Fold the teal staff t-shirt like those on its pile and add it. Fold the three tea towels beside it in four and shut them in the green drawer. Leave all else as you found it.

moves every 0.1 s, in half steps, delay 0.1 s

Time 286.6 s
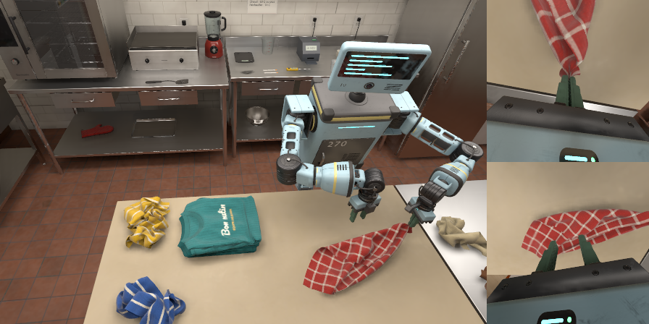C542 R620743437500600500593500537041e549697461 L694770450500600500490500599002e752707501

R516516480500464500500
R518516478500464500500
R516516480500464500500
R518516481499464501500
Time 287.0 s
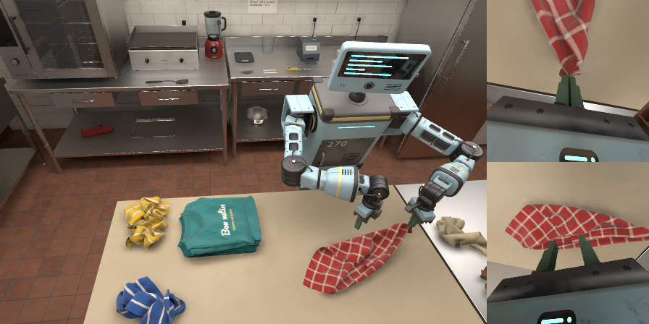C542 R624747432500600500579500561041e553699460 L694770450500600500490500599002e752707501

R515518481499464501500
R515518481500464500500
R515518481500464500500
R518518481500464500500
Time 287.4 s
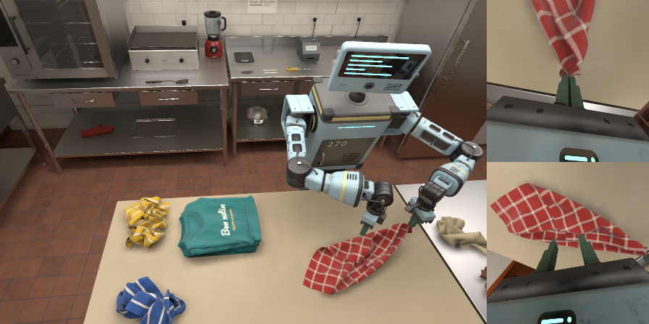C542 R627751427500600500559500581041e558700460 L694770450500600500490500599002e752707501

R518520481500464500500
R517520483499464501500e525500499
R517520483499464501500e524498501
R518518484500464500500
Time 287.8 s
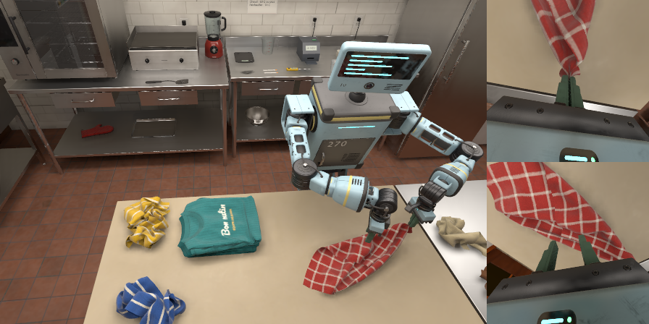C542 R631755423500600500534500594041e564701459 L694770450500600500490500599002e752707501

R515522484500464500500
R517522483500464500500
R517522483500464500500
R518522484500464500500
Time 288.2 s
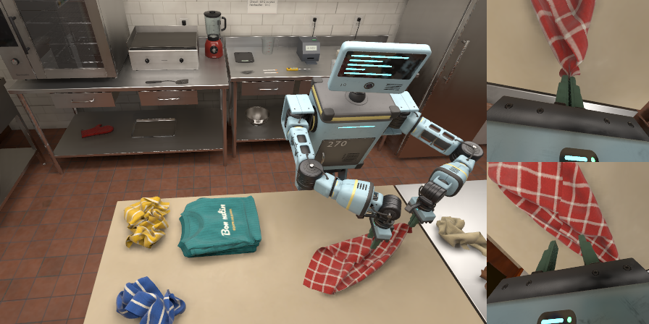C542 R635760419500600500507500600041e570702460 L694770450500600500490500599002e752707501

R517524485499464501500
R517524485499464501500
R517522485500466500500
R514516488500474500500
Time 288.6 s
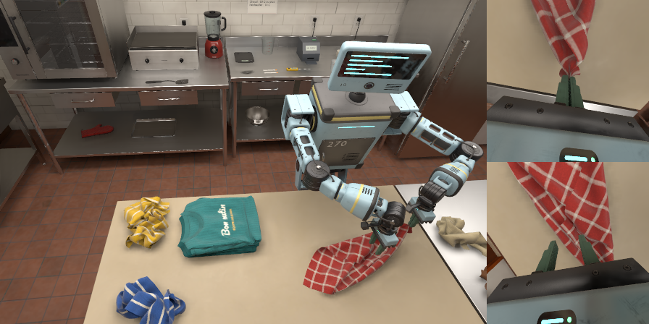C542 R638765416500600500479500598041e577705461 L694770450500600500490500599002e752707501

R508510494499484499500
R504506498499492499500
R499502499
hold
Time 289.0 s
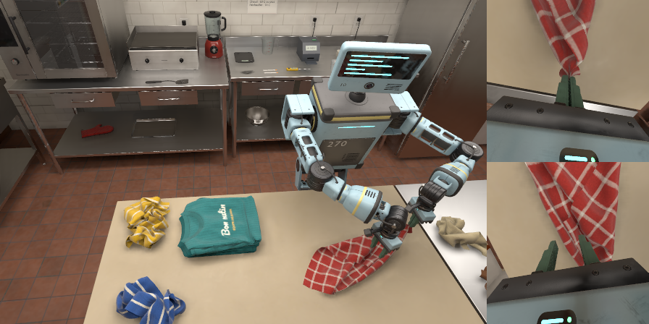C542 R640768414500600500466500594041e581706461 L694770450500600500490500599002e752707501

hold
R500500500500508500500
R500500500500516500497
R500502500500524500500
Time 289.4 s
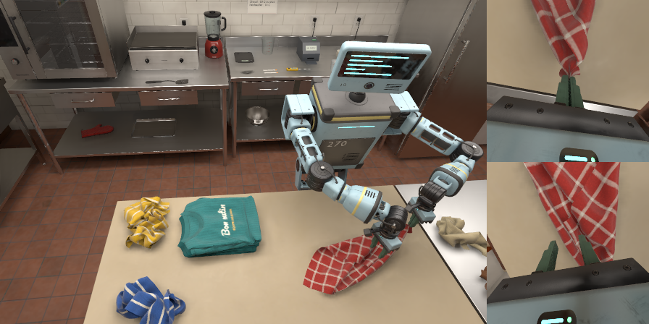C542 R640768414500600500470500595041e580706461 L694770450500600500490500599002e752707501

R501504501500532500500
R501506501500536500500
R500508500500534500500e500498500
R499510501500534500500
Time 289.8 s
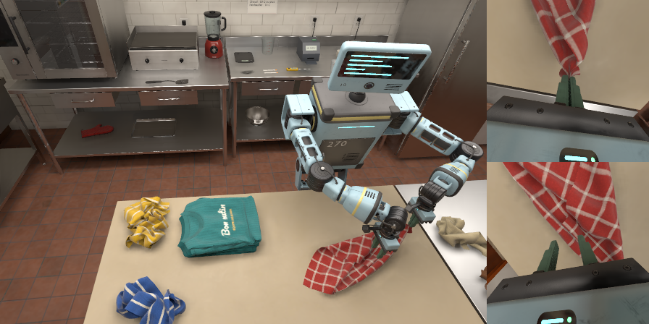C542 R640769414500600500493500600038e581707462 L694770450500600500490500599002e752707501

R499510501500534500500
R500512503500534500500
R501514501500534500500
R501514501500536500500
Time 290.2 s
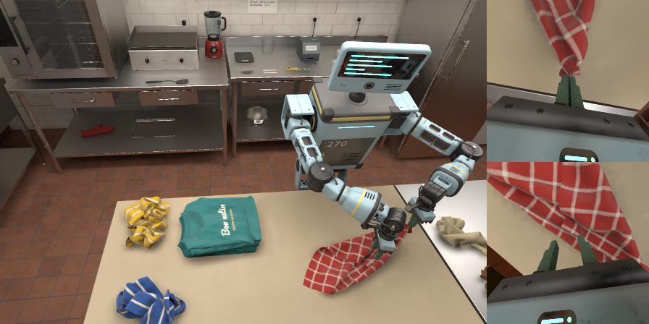C542 R640771415499600500519500598038e581708462 L694770450500600500490500599002e752707501

R501514501500536500497
R500516503500534497500
R500516503500534497500
R500516503500534500500
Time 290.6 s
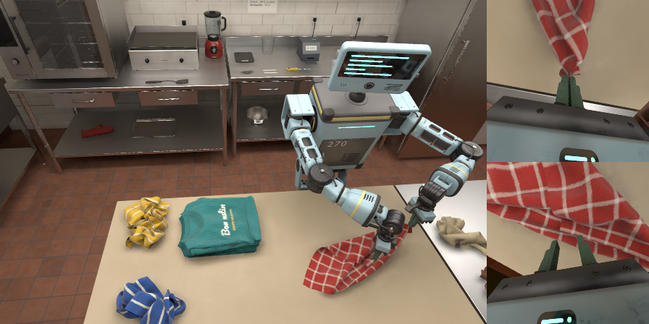C542 R640775415500600500545500589035e581710462 L694770450500600500490500599002e752707501

R501518501500534500500
R500522503500534500500e503506503
R500524503500534500500e503506503
R501524501500534500500
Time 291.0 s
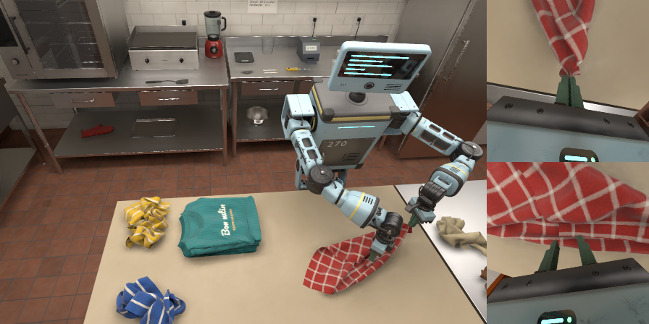C542 R641780416500600500570500572035e582712463 L694770450500600500490500599002e752707501

R500528503500534500500
R502524504500528500500
R500518503500518500500
R500508500499510499500
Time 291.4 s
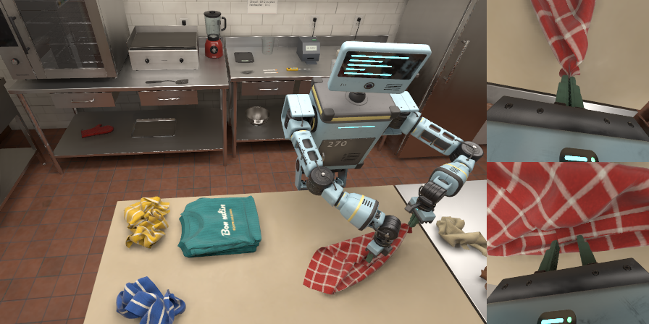C542 R641784416500600500582500557035e583715464 L694770450500600500490500599002e752707501

hold
hold
hold
R500500500501492501500
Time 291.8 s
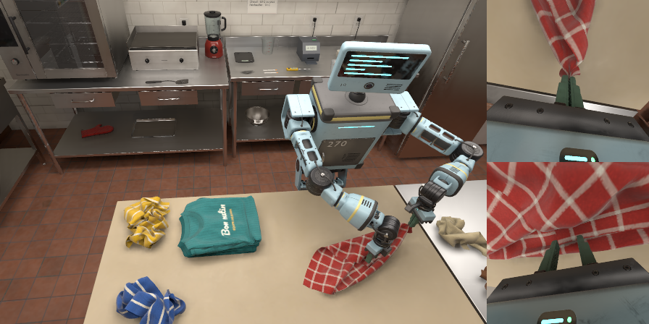C542 R641785416500600500584500554035e582716464 L694770450500600500490500599002e752707501

R499500499501482501497
R499502499500472500500
R499502499500466500500
R499502499500464500500
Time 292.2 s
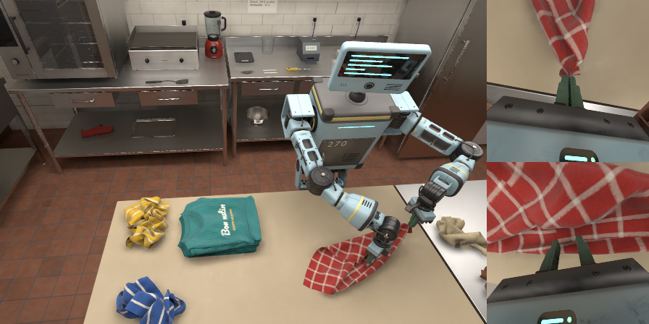C542 R640785416500600500574500567032e583716464 L694770450500600500490500599002e752707501

R499502499500464500500
R497502497500462500500
R497502497500462500497
R499502499500464500500
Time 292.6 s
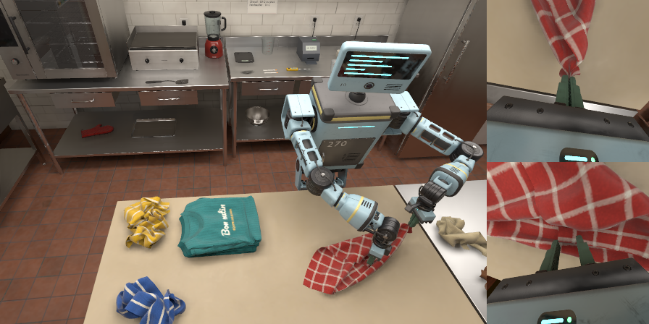C542 R640786416500600500552500586032e583716464 L694770450500600500490500599002e752707501

R499502499500464500497
R499502499499464501500e503492497
R497502497499464501500
R500500497500462500500
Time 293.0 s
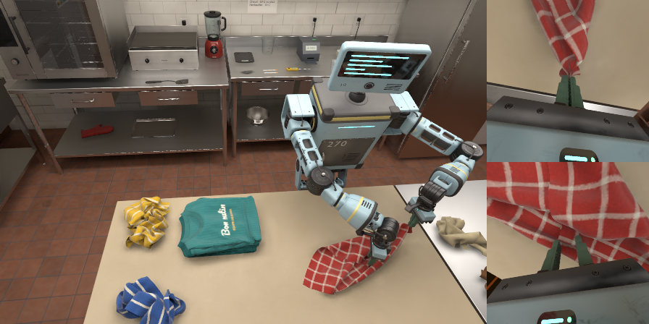C542 R640786415500600500526500597028e583715464 L694770450500600500490500599002e752707501

R498502496501462501500
R500502497501464501497
R499502499500464500500
R499502499500464500500
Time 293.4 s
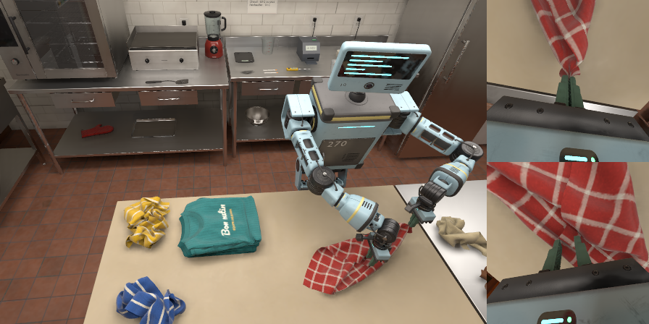C542 R639787415499600501498499600025e584715464 L694770450500600500490500599002e752707501

R497500497500462500500
R499500499500462500500
R499502499500464500497
R499502499500464500500
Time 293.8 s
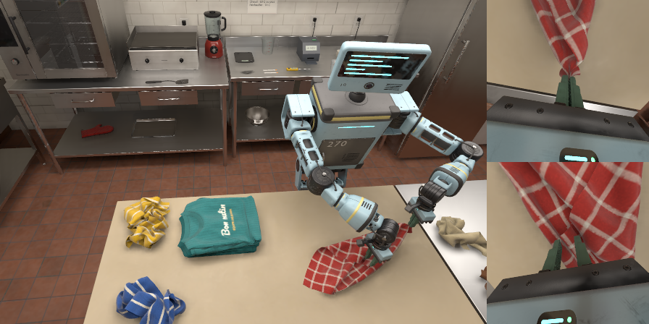C542 R639787414500600500469500595022e583715464 L694770450500600500490500599002e752707501

R500502497500466500500
R498502496500472500500
R499502499500478500500
hold
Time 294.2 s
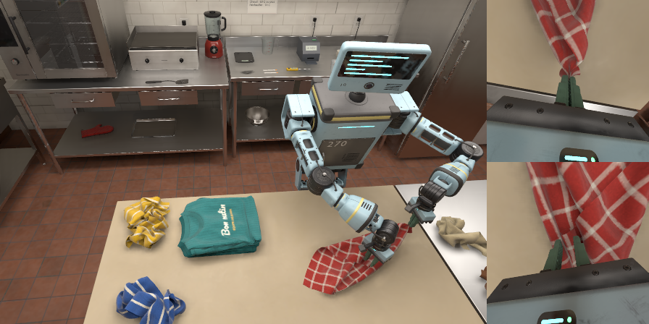C542 R639787414500600500447500585022e584716464 L694770450500600500490500599002e752707501

hold
hold
R500502500
R503506500
R506508500
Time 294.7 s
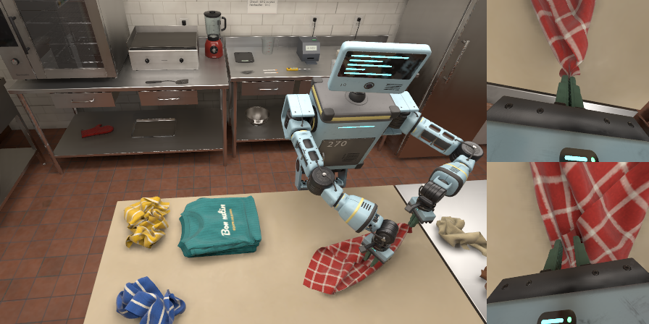C542 R639788414500600500445500584022e584716464 L694770450500600500490500599002e752707501

R506510500
R503512500
R503512500
R503510500
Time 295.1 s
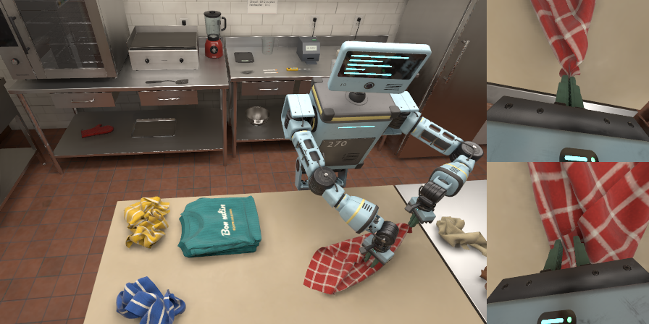C542 R640790414500600500445500584022e586717465 L694770450500600500490500599002e752707501

R500510500
R500510500
R500510500
R501512501
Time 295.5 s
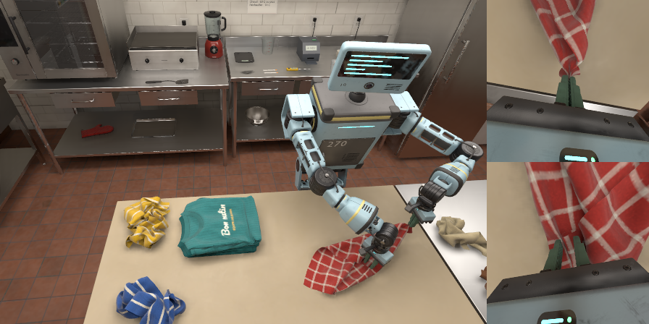C542 R640792414500600500445500584022e587718466 L694770450500600500490500599002e752707501

R500500500
hold
hold
hold
